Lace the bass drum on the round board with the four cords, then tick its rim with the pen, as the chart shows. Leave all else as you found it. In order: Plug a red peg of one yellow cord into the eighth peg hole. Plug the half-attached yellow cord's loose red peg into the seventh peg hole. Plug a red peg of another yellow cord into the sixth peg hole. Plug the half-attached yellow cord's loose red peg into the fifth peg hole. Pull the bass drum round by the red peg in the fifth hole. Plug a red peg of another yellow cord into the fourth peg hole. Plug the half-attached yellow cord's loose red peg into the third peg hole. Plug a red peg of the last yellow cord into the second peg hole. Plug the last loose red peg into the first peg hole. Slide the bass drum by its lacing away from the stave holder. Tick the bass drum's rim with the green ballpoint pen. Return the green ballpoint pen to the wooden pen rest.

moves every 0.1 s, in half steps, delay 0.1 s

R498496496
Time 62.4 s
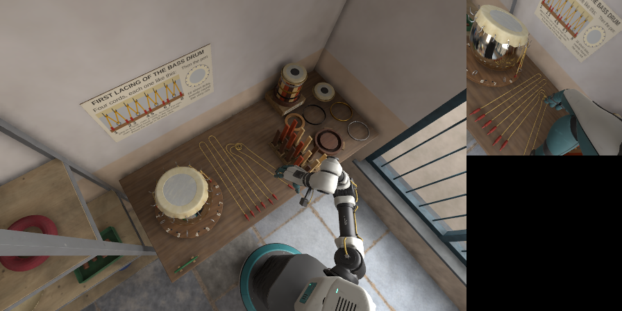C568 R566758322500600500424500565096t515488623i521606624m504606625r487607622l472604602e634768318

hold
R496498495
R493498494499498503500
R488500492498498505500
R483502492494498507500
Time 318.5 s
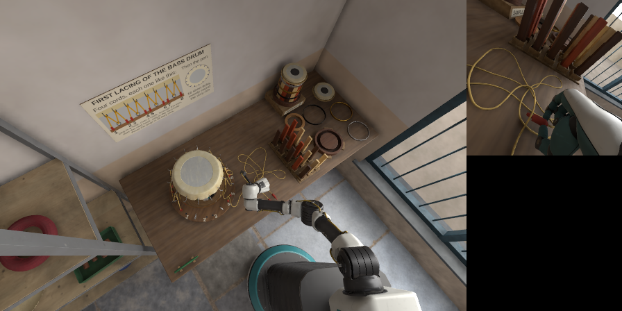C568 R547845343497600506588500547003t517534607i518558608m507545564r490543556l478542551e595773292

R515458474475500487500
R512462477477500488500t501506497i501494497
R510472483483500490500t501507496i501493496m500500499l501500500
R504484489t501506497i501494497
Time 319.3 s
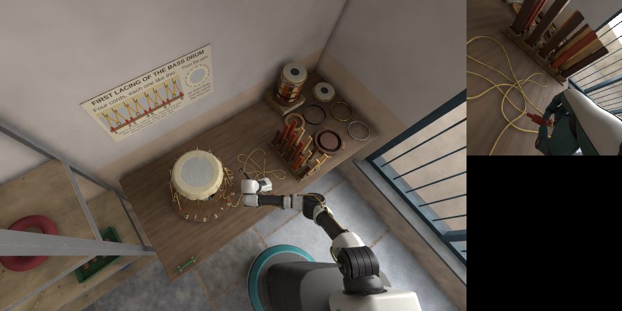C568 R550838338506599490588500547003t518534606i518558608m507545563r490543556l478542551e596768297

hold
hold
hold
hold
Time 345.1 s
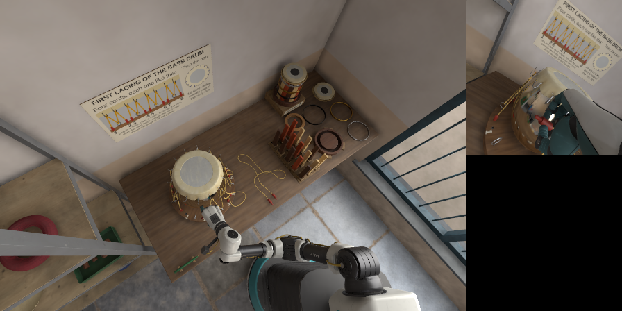C568 R474786292476594525449466579002t518534606i518557608m506545563r490543556l478541551e571783255

R500514489506470478500
R500514489506470478500
R499514487506468478500
R499514487506468478500
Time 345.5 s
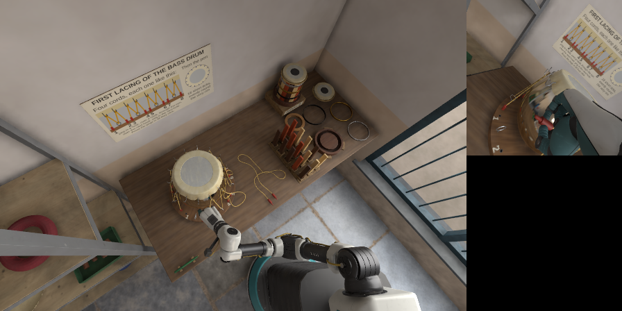C568 R474790290486596524428473564002t518534606i518557608m506545563r490543556l478541551e571783256

R499514487505468476500
R501514487503470477500
R499514487504468479500
R499516487506468478500
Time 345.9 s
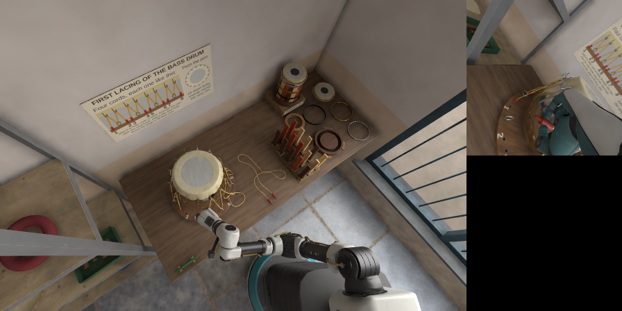C568 R474793288496597526412485546002t518534606i518557608m506545563r490543556l478541551e570782258

R499514487506468478500
R501516487506470478500
R500524485511476480500
R499536483519484483500
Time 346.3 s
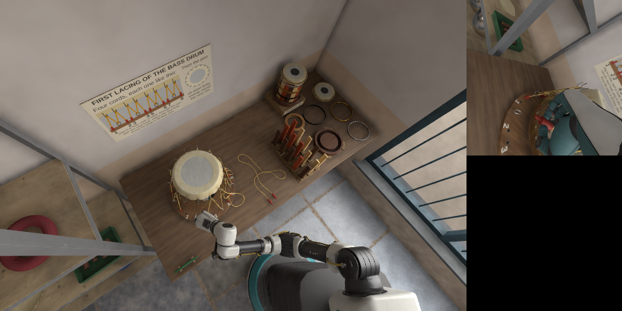C568 R474798286506595531403497526002t518534606i518557608m506545563r490543556l478541551e568782257

R499548483529492485500
R499556483535498489500
R498560481538500492500
R498562481538500492500
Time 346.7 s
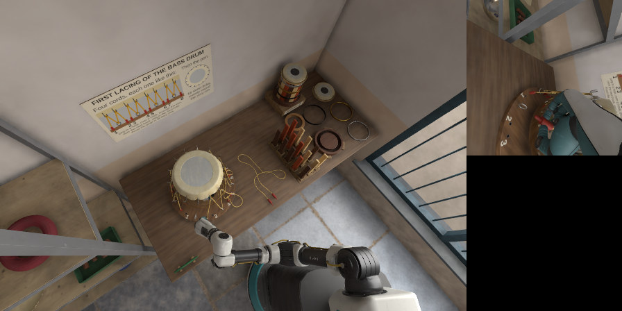C568 R473809284512585551403500522002t518534606i518557608m506545563r490543556l478541551e568783246

R500562485535500491500
R500560489532500493500
R499560494526500495500
R499560494523498497500
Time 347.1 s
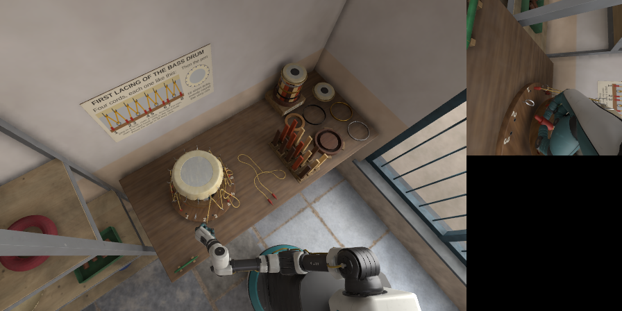C568 R473821282517570569403501523002t518534606i518557608m506545563r490543556l478541551e568783239

R500558496521498498500
R503558497520500496500
R504552505518500497500
R507544517516500497500
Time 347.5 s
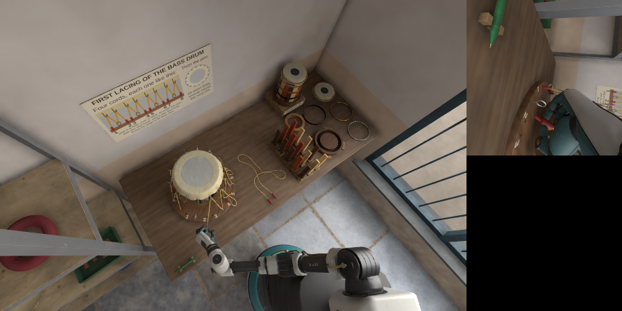C568 R473833282518559578403500523002t518534606i518557608m506545563r490543556l478541551e564782238

R511528536513498499500
R518514551510500498500
R520506561506500499500
R520504561506500498500
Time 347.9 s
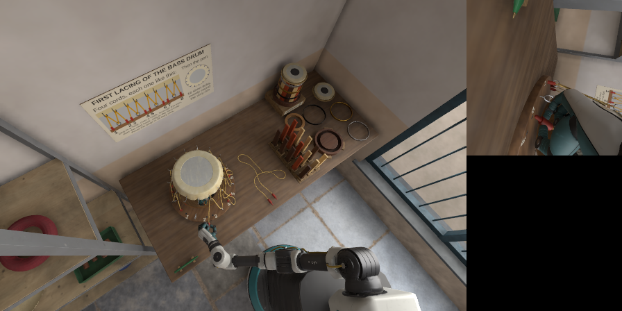C568 R476838292519553583403500522002t518534606i518557608m506545563r490543556l478541551e564782244

R521504563506500498500
R518502557506500499500
R516502547506500499500
R512500534
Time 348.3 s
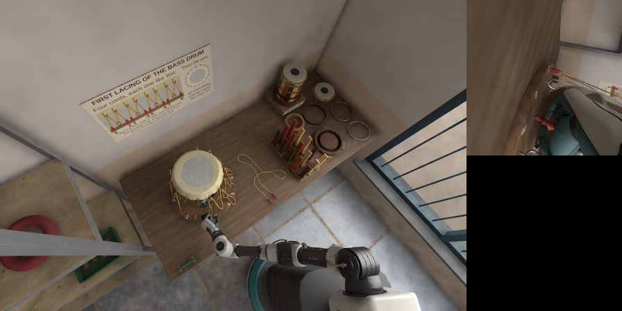C568 R479839304520549585403500522002t518534606i518557608m506545563r490543556l478541551e566782250

R508498518
hold
hold
hold
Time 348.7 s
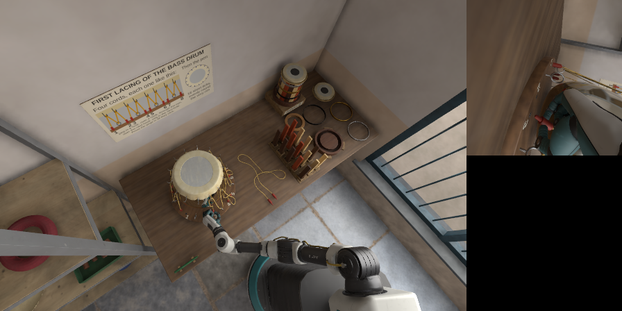C568 R480839307519549585403500522002t518534606i518557608m506545563r490543556l478541551e566782252

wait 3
Rt500506498i502491495
R501500497503502503500t500504498i502493495
R504502498505506507500t500503499i501493496
R504506498505508511500i501494496
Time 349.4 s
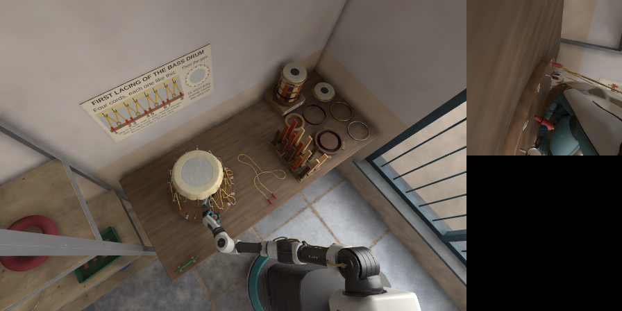C568 R480840307520548585403498524002t517534606i519557607m506545563r490543556l478541551e565781251

R504506498505508511500t500503499i501495497
R503506497502506506500t500503499
R504504498
R502502499
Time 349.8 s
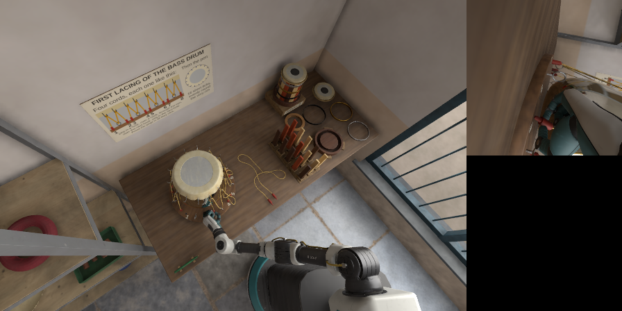C568 R481842307522547585404493528003t517533607i519557607m506545563r490543556l478541551e562780251

R502502499t500502498
R502502495i500496498m500500501
R501498493r500500501
R500494491
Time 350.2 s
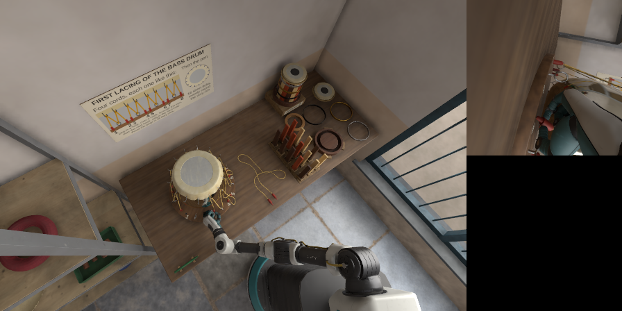C568 R481843306522547585404493528003t517533607i518557607m506545563r490543556l478541551e562780251

R500494491t501502499
R500494491
R500494489
R499494492
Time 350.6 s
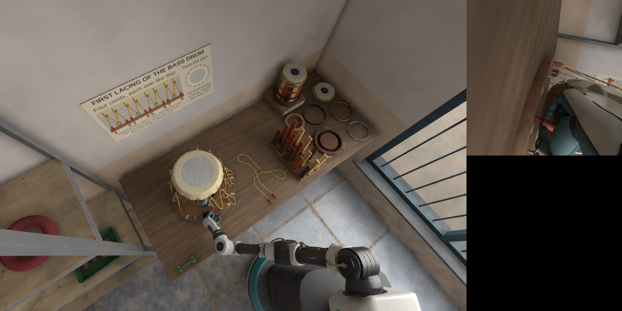C568 R480842305522547585404493528003t517533607i518558607m506545563r490543557l478541551e562780250

R499496492
R499494494501500502500
R501496493
hold
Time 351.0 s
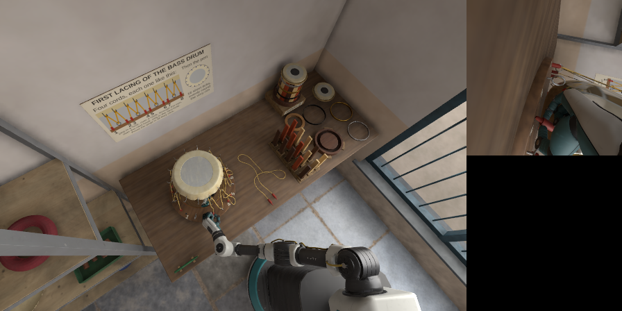C568 R480842303521548585404492528003t517533607i518557607m506545563r490543557l478541551e562780249

R501498497
R501498497
hold
hold
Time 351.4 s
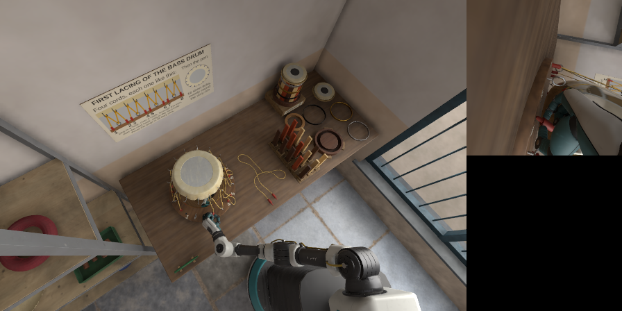C568 R480842303521547585404492528003t517533607i518557607m506545563r490543557l478541551e561780249

hold
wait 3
R502496499
R502494499
R501490502
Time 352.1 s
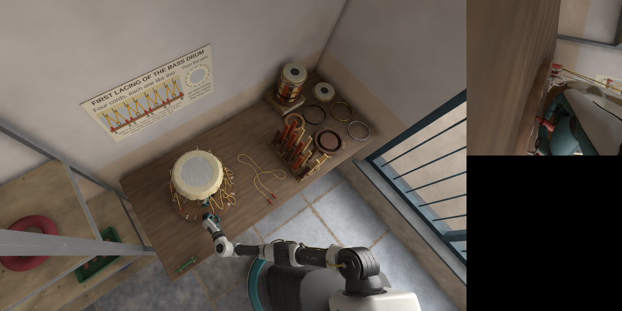C568 R480842303521548585404492528003t517533607i518557607m506545563r490543557l478541551e562780249

R502490506
R504494509
R507498510
R506498508
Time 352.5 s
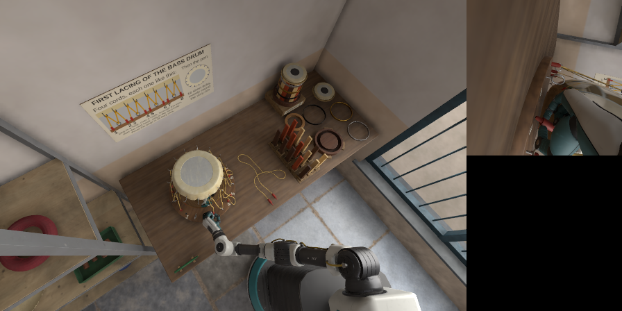C568 R480842305521547585404492528003t518533607i518557607m506545563r490543557l478541551e562780250

R504498505t500503498i501497499m500500501l500500501
R503500501
R502502499
hold
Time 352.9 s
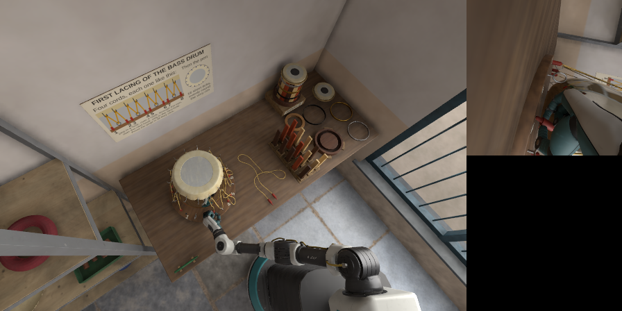C568 R481842306521547585404492528003t517533607i519558608m506545564r490543557l478541552e562780250

R501500497
R501500497
R501500497
hold
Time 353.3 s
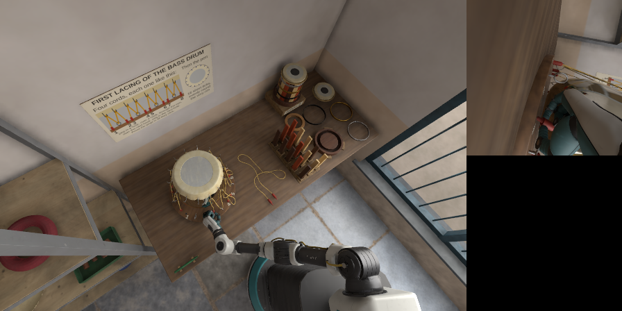C568 R480843306521547585404492528003t517534606i519558608m506545564r490543557l478541552e561779250

hold
hold
hold
hold
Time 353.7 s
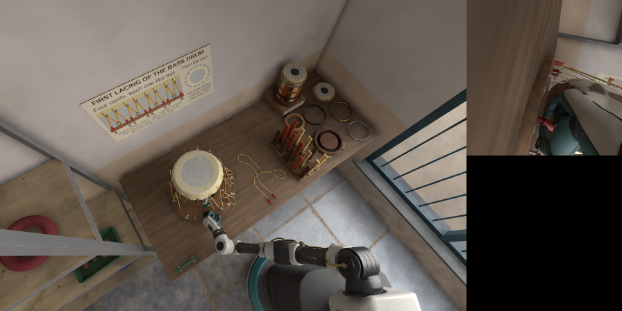C568 R481843306521548585404492528003t517534606i519558608m506545564r490543557l478541552e561779250

hold
hold
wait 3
R501496497
R500496496
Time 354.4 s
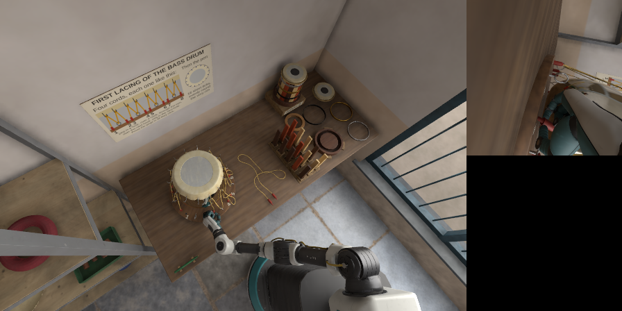C568 R481843306521548585404492528003t517534606i519558608m506545564r490543557l478541552e561779250

R499496494
R499496492
R499496492
R499496494
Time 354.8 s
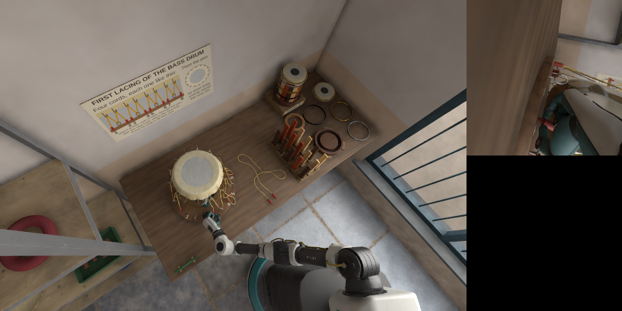C568 R480843305521547585404492528003t517534606i519558608m506545564r490543557l478541552e561779250

R501498493
R501498493
R499498494
R499498494
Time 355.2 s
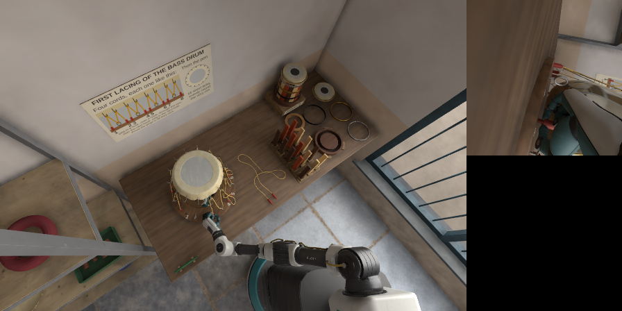C568 R480843304521547585404492528003t517534606i519558608m506545564r490543557l478541552e560779249

hold
hold
hold
Rt502502499i500496498
Rt502505497i501493496
